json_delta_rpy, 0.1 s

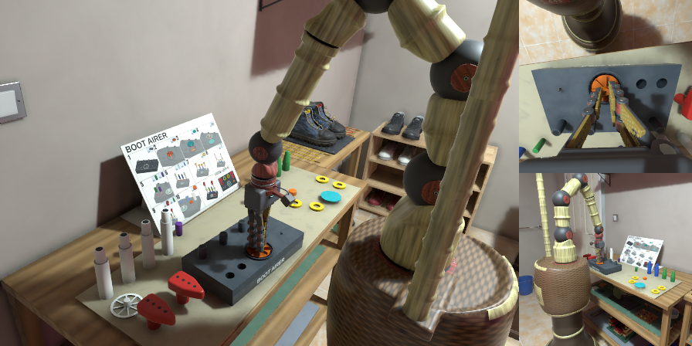R 398 103 96, 0 -1 -100, 2 100 -1, 14. Camera -84 816 741, 51 -73 -45, -80 -60 6

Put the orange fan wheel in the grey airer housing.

{"arm": {"position": {"x": 0.0, "y": -0.6, "z": -3.0}, "grip": 0.06}}
